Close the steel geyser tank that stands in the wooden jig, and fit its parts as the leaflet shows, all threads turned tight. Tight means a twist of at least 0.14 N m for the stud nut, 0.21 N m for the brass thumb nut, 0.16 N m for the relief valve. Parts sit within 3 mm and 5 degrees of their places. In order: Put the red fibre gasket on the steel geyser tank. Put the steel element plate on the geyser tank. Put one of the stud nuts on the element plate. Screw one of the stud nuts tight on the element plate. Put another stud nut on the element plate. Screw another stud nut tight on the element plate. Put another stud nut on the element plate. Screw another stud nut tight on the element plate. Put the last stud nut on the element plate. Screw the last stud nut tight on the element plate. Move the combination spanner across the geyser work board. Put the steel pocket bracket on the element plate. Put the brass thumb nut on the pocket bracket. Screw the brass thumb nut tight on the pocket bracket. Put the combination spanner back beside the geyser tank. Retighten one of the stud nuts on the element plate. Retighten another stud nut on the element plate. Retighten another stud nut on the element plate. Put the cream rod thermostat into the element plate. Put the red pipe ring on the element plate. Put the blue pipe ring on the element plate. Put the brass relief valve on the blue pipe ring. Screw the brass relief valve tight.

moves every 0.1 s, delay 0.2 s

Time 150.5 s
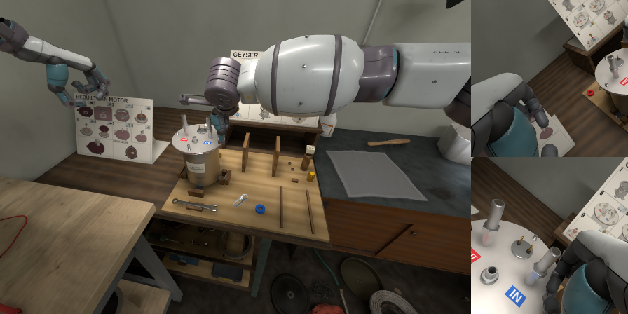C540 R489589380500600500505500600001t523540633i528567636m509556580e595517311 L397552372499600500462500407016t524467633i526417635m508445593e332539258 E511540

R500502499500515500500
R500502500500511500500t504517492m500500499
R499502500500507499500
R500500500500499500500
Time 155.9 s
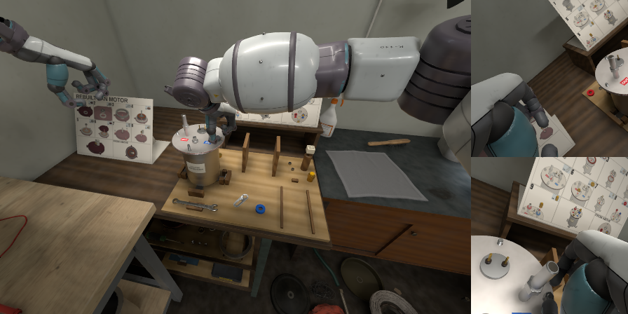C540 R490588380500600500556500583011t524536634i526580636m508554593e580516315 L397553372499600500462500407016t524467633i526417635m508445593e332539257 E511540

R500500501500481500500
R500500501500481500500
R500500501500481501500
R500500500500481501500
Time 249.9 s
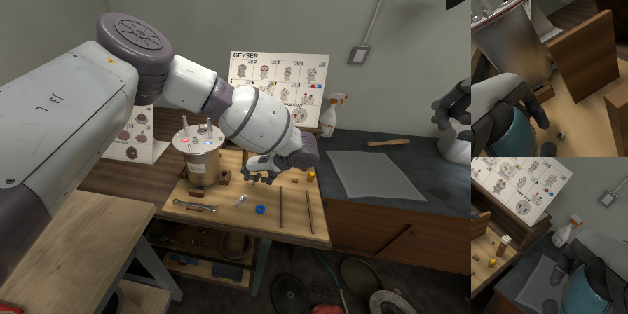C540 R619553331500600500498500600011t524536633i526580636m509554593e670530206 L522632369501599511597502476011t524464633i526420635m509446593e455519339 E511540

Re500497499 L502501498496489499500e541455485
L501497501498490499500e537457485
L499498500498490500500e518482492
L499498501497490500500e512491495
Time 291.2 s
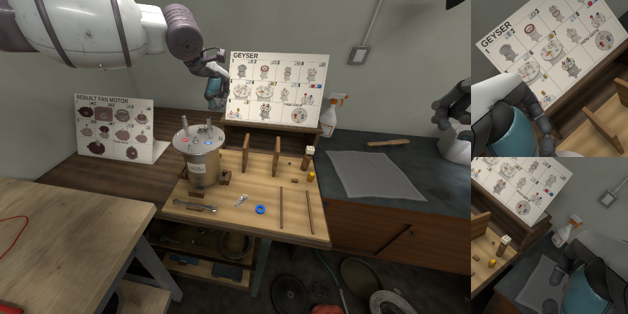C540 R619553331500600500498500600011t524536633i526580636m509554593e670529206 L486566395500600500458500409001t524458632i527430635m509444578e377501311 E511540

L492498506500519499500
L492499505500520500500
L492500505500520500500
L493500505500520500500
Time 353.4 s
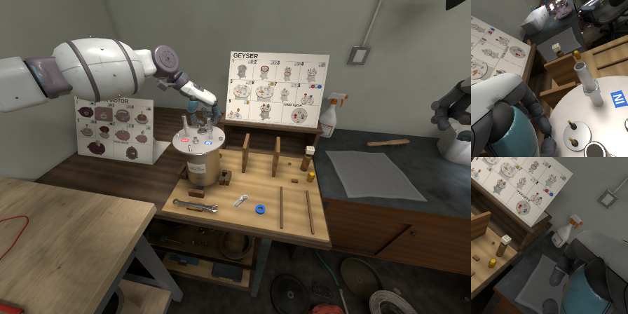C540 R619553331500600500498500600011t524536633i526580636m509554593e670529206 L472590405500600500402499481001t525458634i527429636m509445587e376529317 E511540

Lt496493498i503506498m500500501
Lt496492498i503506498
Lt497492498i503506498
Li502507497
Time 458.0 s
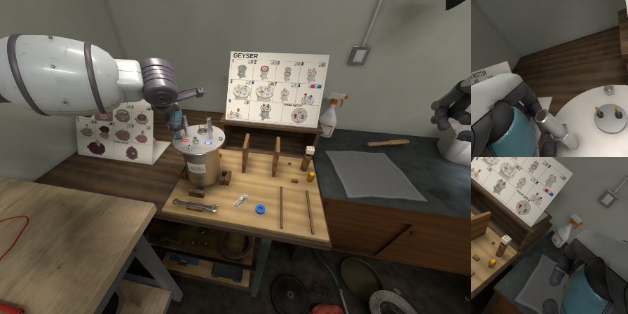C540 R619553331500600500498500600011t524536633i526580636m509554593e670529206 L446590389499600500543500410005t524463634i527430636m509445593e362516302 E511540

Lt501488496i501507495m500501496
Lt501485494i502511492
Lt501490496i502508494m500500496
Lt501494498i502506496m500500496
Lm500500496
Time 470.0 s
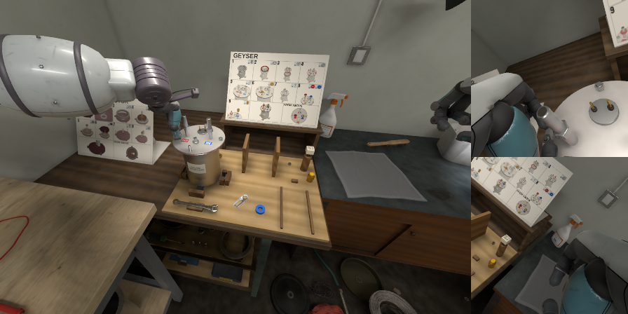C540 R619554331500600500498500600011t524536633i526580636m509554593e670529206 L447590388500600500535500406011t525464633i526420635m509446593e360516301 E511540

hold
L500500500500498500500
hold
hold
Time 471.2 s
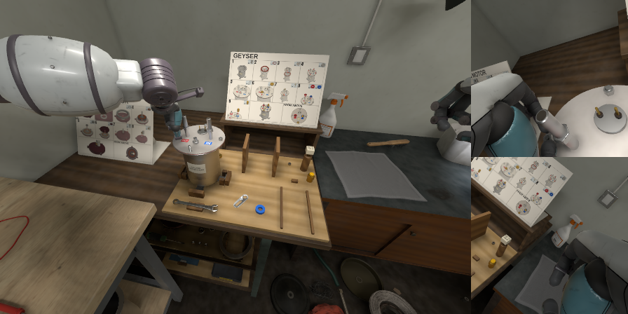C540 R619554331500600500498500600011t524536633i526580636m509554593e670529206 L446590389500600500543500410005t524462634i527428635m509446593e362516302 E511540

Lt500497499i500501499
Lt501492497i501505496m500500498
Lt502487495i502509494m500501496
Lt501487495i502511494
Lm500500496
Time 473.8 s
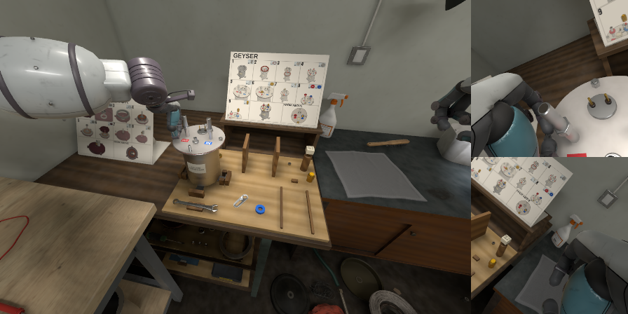C540 R619553331500600500498500600011t524536633i526580636m509554593e670529206 L447590389500600500517500402001t525459633i530432635m509444579e357518297 E511540

L499501501500517500500
L499501502500517499500
L500501502500517499500e492503491
L500501501500517500500
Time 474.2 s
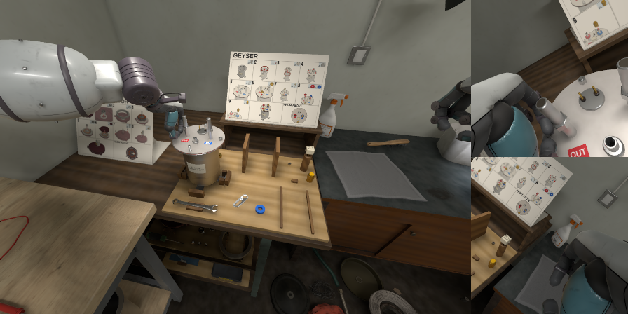C540 R619553331499600500498500600011t524536633i526580636m509554593e670529206 L447590389499600500494500400001t525459633i530432635m509444579e353520294 E511540

L500501501500517500500
L500501502500518500500
L500501502500518499500
L500501501500517499500e498501497
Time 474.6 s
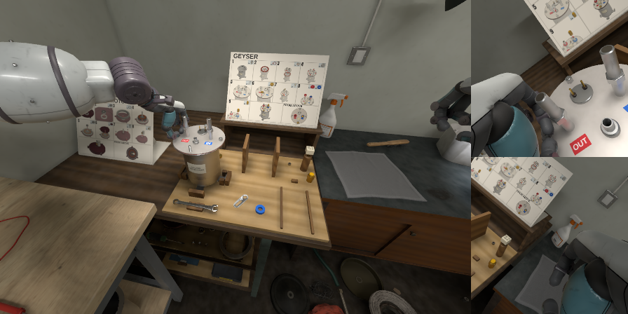C540 R619554331500600500498500600011t524536633i526580636m509554593e670529206 L448590389499600500470500405001t527459633i530432635m509444579e351522291 E511540

L500502501500517500500
L501502501500518500500
L501502502500517500500
L499501503500510499500t501483492i501513493
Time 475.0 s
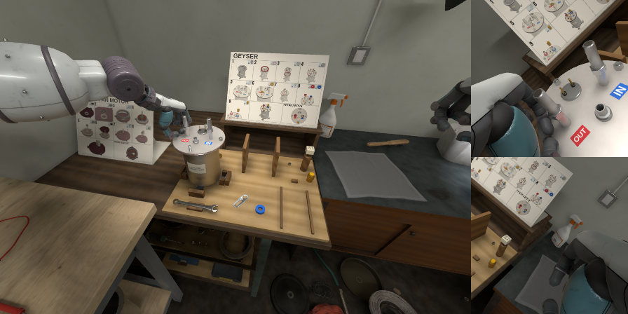C540 R619554331500600500498500600011t524536633i526580636m509554593e670529206 L448590389499600500447500415001t527459633i530433635m509444579e350522291 E511540

hold
hold
hold
L498501502500505500500
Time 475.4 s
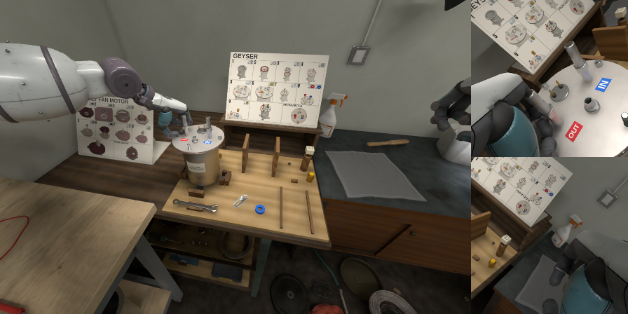C540 R619554331500600500498500600011t524536633i526580636m509554593e670529206 L449590389500600500437500422000t526458633i528435634m509444579e350523291 E511540

L498501502500509500500
L499501502500510500500t500482492i502510495
L500501502499509500500
L501501502499506500500i502511494
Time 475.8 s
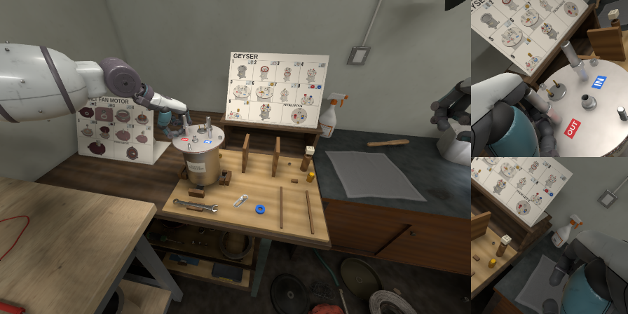C540 R619553331500600500498500600011t524536633i526580636m509554593e670529207 L448590389500600500431500428000t526455633i529440632m509444579e350524291 E511540

Lt500482492
hold
hold
L500501501t500482491i502512492
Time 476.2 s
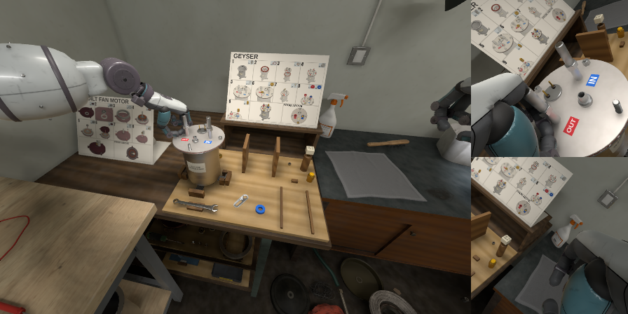C540 R619553331500600500498500600011t524536633i526580636m509554593e670529207 L449590389500600499426499432000t526455633i529440633m509444579e350524292 E511540

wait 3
Lt500484492i502511493
L500501504t500493497i501505497
L500501505t500501500i500499500
L500501505t500502500
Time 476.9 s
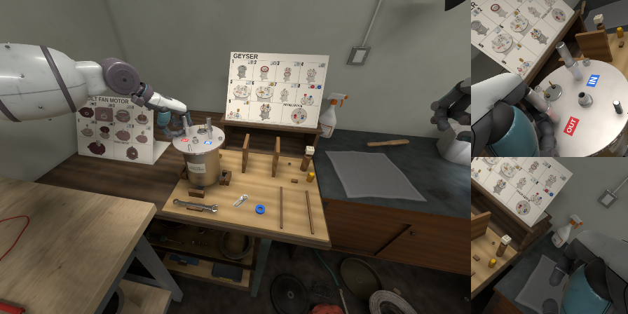C540 R619553331500600500498500600011t524536633i526580636m509554593e670529207 L449590388500600499426499432000t526455634i529440633m509444579e350524291 E511540

Li499497501
Lt499500499
Lt499501499i500497501
Lt498504500i499492502m500501502
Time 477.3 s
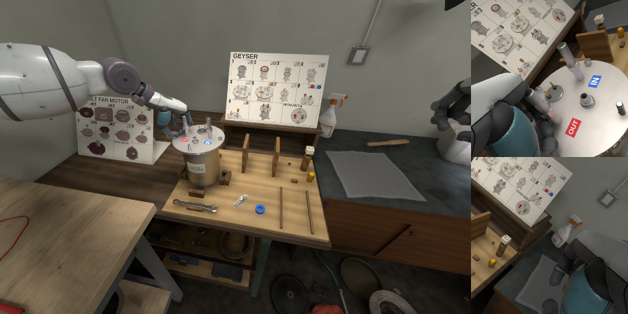C540 R619554331500600500498500600011t524536633i526580636m509554593e670529206 L449590389500600500426500433000t527458634i529439633m509444579e350524292 E511540

Lt497508499i497483502m500501507
Lt497511500i497479502m500500507
Lt498508501i498487501m500500508
Lt499502500i499497500m500500507
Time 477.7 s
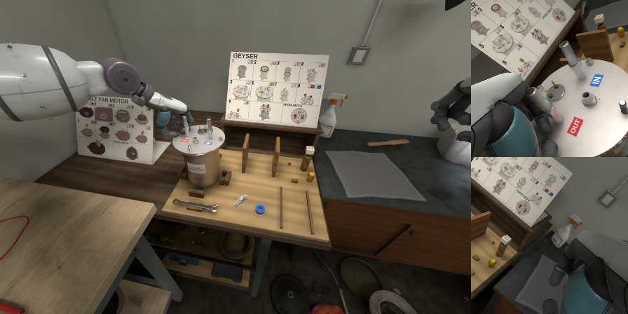C540 R619554331500600500498500600011t524536633i526580636m509554593e670529206 L449590389500600500426500433012t525466633i527423635m509445585e351524291 E511540

Lt500498500m500501506
Lt500496499i500502500
hold
Lt500497500
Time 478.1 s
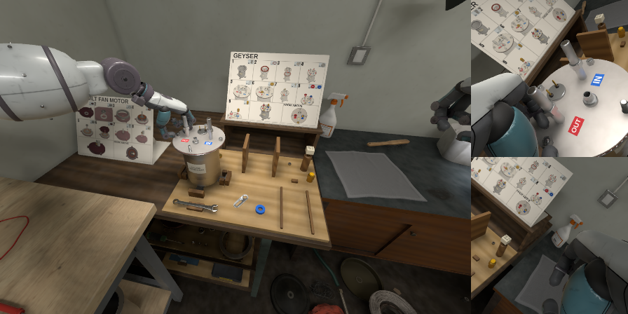C540 R619554331500600500498500600011t524536633i526580636m509554593e670529206 L449590389500600500426500433015t524468634i526419635m509446592e351524292 E511540

Lt500497500
hold
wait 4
L499500500500496500500
L499500500500491500500
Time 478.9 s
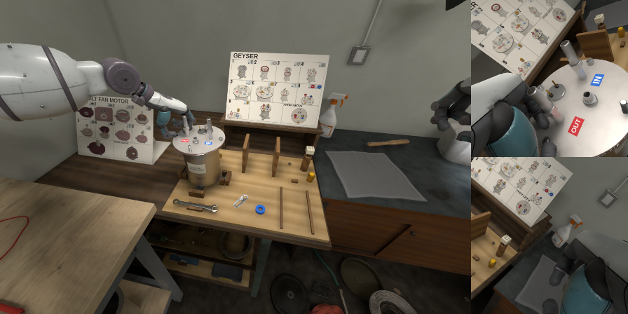C540 R619554331500600500498500600011t524536633i526580636m509554593e670529206 L449590389500600500426500433011t524464633i526420635m509446592e351524291 E511540

L500500500501487500500
L500500500501484500500
L500500499500483500500
L499499499500482500500e501495500
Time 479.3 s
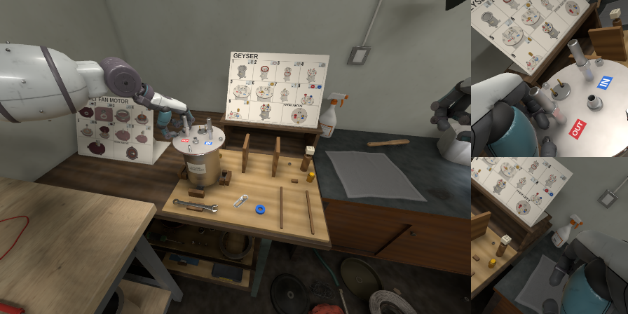C540 R619554331500600500498500600011t524536633i526580636m509554593e670529206 L448590389500600500439500421011t524464633i526420635m509446592e350524290 E511540

L500499500501482500500
L500499500501482500500
L500501499500482500500
L500500499500482501500e505493505
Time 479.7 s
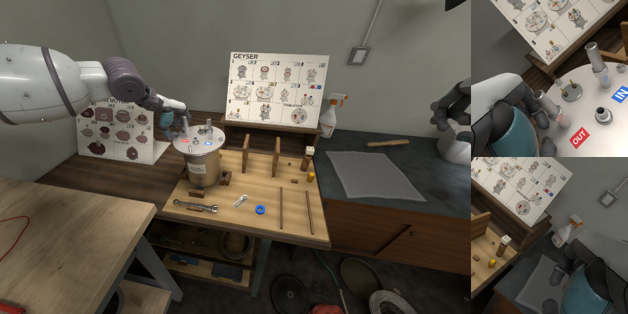C540 R619554331500600500498500600011t524536633i526580636m509554593e670529206 L448591389500600500459500409011t524464633i526420635m509446592e350523291 E511540

L500500500500482501500
L500499500500482500500
L500499499500482500500
L499500499500482501500
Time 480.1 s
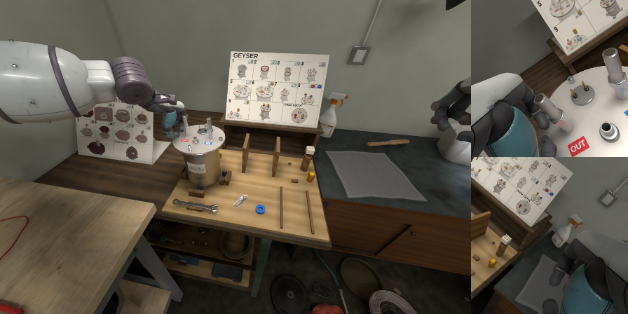C540 R619553331500600500498500600011t524536633i526580636m509554593e670529206 L448590389500600500488500401011t524464633i526420635m509446593e352520293 E511540

L500500500500482501500e510493511
L500500500500482500500
L500500499500483500500
L500501499500484501500
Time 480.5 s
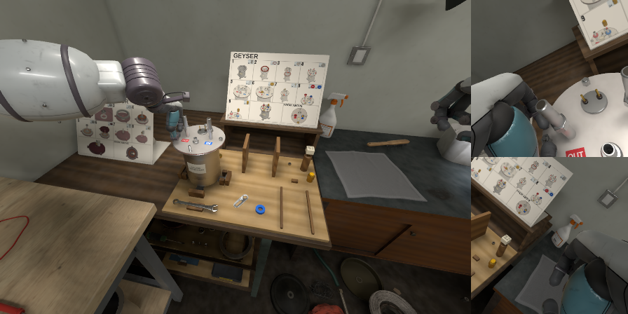C540 R619554331500600500498500600011t524536633i526580636m509554593e670529206 L448590389500600500514500401011t524464633i526420635m509446593e356519297 E511540

L500500500500485501500e512492511
L500500500500487501500
L500500499500490501500
L500500499500492500500
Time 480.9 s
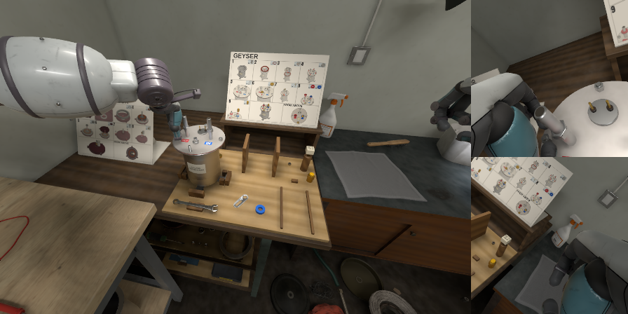C540 R619554331500600500498500600011t524536633i526580636m509554593e670529206 L448590388500600500536500407011t524464633i526420635m509446593e360516301 E511540

L500500500500495500500
hold
hold
hold
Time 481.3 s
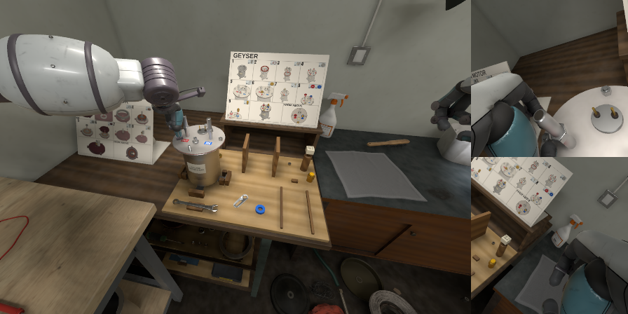C540 R619553331500600500498500600011t524536633i526580636m509554593e670529206 L448590388500600500543500410011t524464633i526420635m509446593e362516303 E511540

L498501501500501500500t500498500i500503500
L496502502t500497500i500505500
L497502502499501500500t500497500
Lt500497500i500505500
Lt500502500i501505500
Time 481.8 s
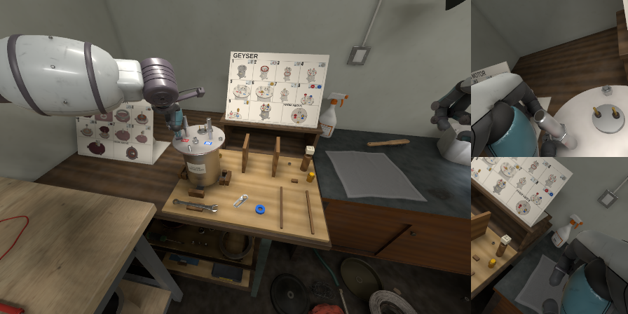C540 R619553331500600500498500600011t524536633i526580636m509554593e670529206 L447591388500600500542500409007t524462633i526423635m509446593e362516302 E511540

Li500505500
Li500505500
L499500500i500505500
Lt500498500i500501500
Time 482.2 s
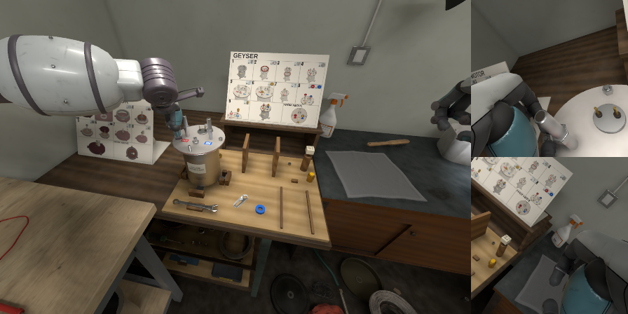C540 R619553331500600500498500600011t524536633i526580636m509554593e670529206 L447591389500600499542500409005t524463633i527429636m509446592e362516303 E511540

Lt501494498i501503497m500500499
Lt501488495i502508494m500500496
Lt502484493i503513492
Lt501489495i502510494m500500496
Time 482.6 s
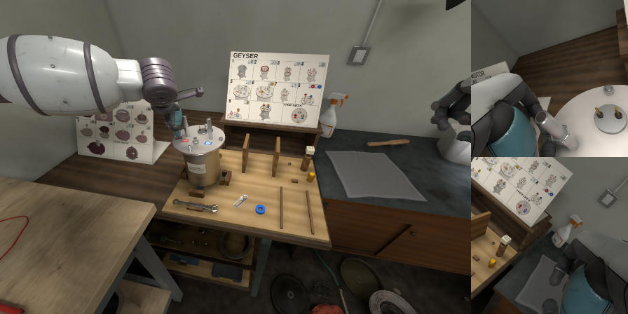C540 R619553331500600500498500600011t524536633i526580636m509554593e670529206 L447591389500600499542500409002t524461633i527431635m509446592e362516302 E511540

Lt501492497i500508496m500500496
Lt500490496i499510495m500500496
Lt501491496i500509495m500500496
Lt502494498i501506497m500500496
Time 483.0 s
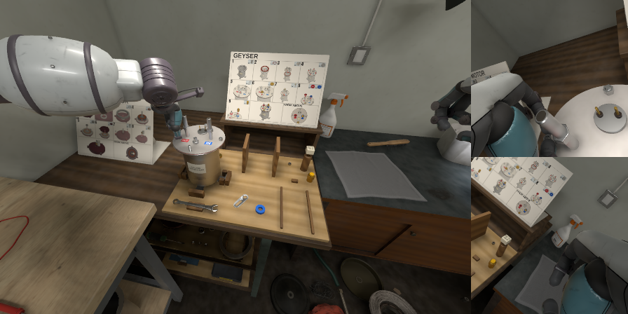C540 R619553331500600500498500600011t524536633i526580636m509554593e670529206 L447590389500600499542500409001t524460633i529431635m509446587e362516302 E511540

Lm500500496
L500501500500504500500m500500496
L500501501500510500500t501494497m500499497
L500501501500515500500t501493497i501507496
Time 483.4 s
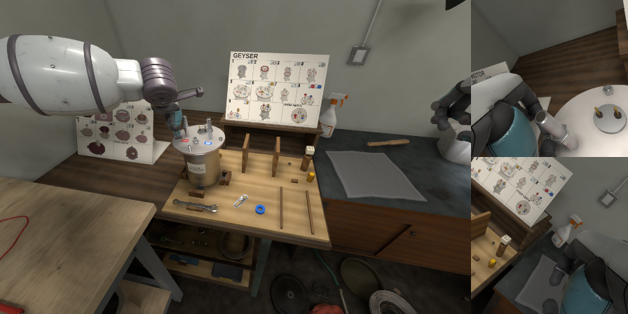C540 R619553331500600500498500600011t524536633i526580636m509554593e670529206 L447590389500600499542500409001t524460633i528431635m509446582e362516302 E511540

L501501501500517500500t500492496i501508495e489503489
L501501501500517499500t500490496i501510494m500499500
L501500501500517499500t500488495i502511493
L501500501500517500500t500490495i502510494
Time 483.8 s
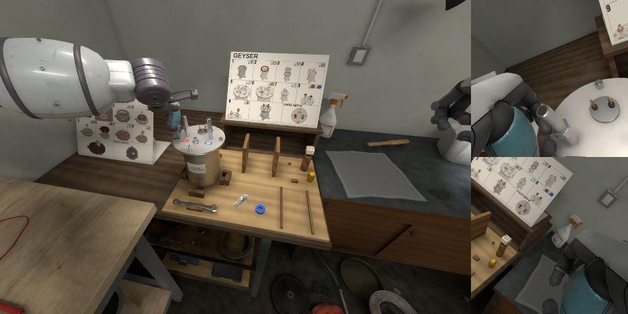C540 R619553331500600500498500600011t524536633i526580636m509554593e670529206 L447591389499600499521500402002t525460633i527431635m509445579e357518298 E511540

L501501501500517500500t500491496i502509495
L501501501500517499500t499494498i501506497m500500499e493501491
L500501501500517499500t499493497i501506496
L500501501500517500500t500492496i502508495
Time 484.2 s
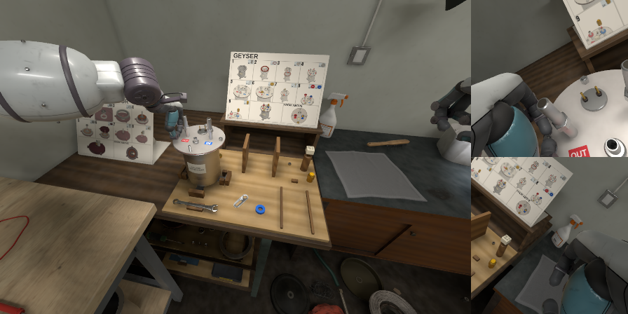C540 R619554331500600500498500600011t524536633i526580636m509554593e670529206 L447590389499600500499500400002t525460633i527431635m509444579e354520295 E511540

L500501501500517500500t500490496i502509495
L500501502500516499500t500489495i502510494m500500501
L500501502500516499500t500487494i502511493
L500501502500514500500t499485493i502513492
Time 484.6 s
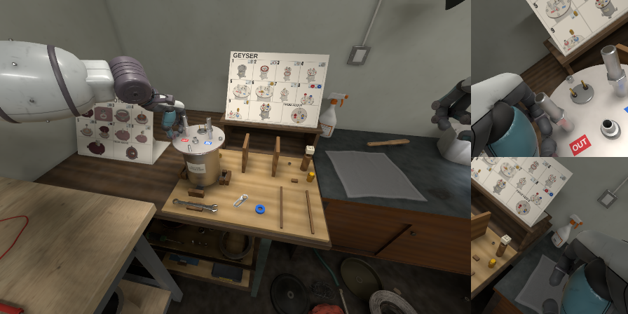C540 R619553331500600500498500600011t524536633i526580636m509554593e670529206 L448590389499600500471500404002t526460633i528432635m509444578e351521291 E511540

L500501502500510500500
L500501501500500500500
L500501501500496500500
hold
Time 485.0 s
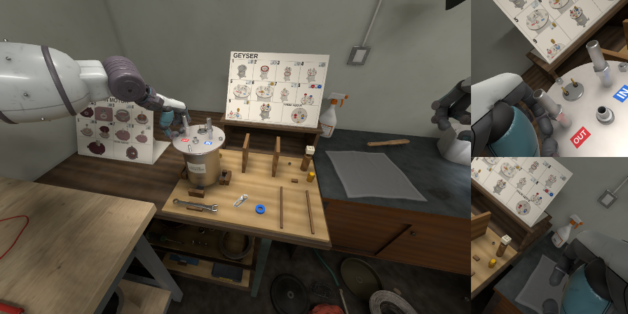C540 R619553331500600500498500600011t524536633i526580636m509554593e670529206 L448590389499600501456500410002t527460633i529432635m509444579e350522291 E511540

hold
hold
L500501501500508500500
L500501500500515500500
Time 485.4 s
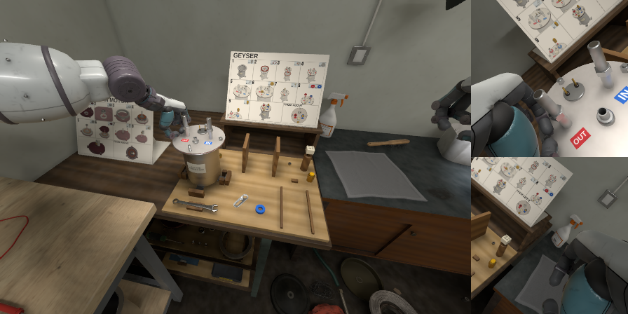C540 R619553331500600500498500600011t524536633i526580636m509554593e670529206 L448590389499600501459500409002t527460633i529432635m509444579e350522291 E511540

L500501501500512500500
hold
hold
Lt501483492i501513493
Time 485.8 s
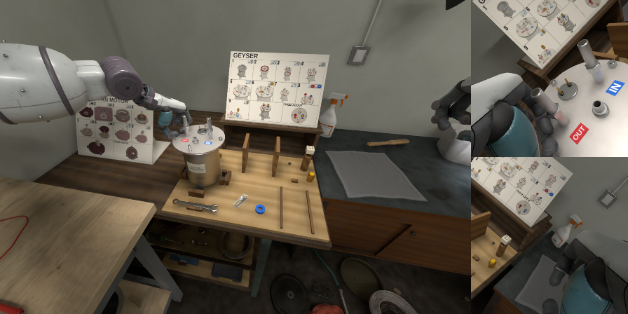C540 R619553331500600500498500600011t524536633i526580636m509554593e670529206 L448590389499600501446501416001t526460633i530433635m509444579e350523290 E511540

hold
L498500501499504500500
L499500501499511500500t502483493i502510495
L501501502500517500500e501499501
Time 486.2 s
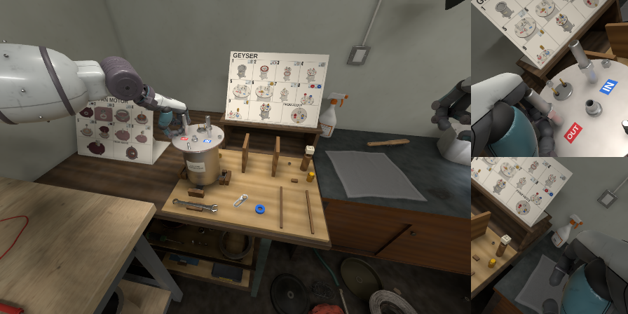C540 R619553331500600500498500600011t524536633i526580636m509554593e670529206 L448590389499600501444500417000t524455632i529440632m509444579e350523290 E511540

L501501502500518500500t502484493i502511494
L501501502499514500500t502483493
Li502511493
hold
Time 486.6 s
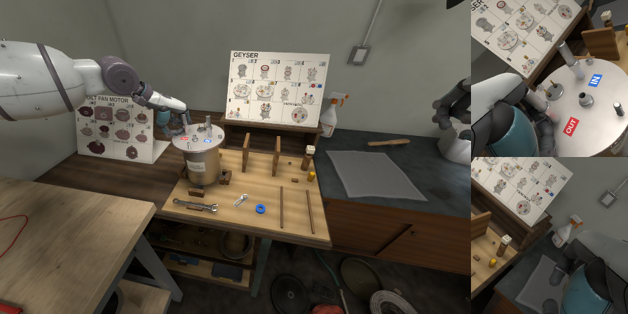C540 R619552331500600500498500600011t524536633i526580636m509554593e670529207 L448589388499600501428500430000t525455633i529440633m509444579e350523290 E511540

hold
L500501501500500500500
hold
hold
hold
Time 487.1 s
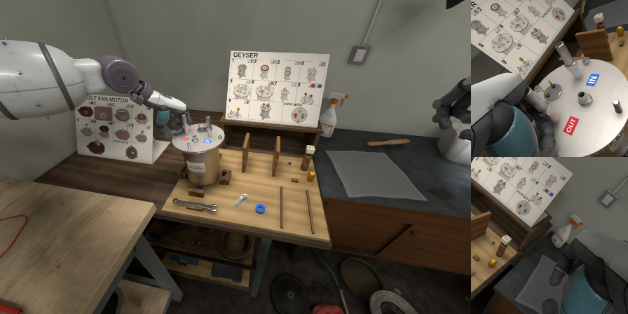C540 R619552331500600500498500600011t524536633i526580636m509554593e670529207 L448589388499600500426499432000t526455633i529440633m509444579e350523291 E511540

Lt501486494i502509494
L500501504t500495498i500504498
L500501505501501499500t500501500i500499500
Lt500502500i500498500
hold
Lt499500499i500498501
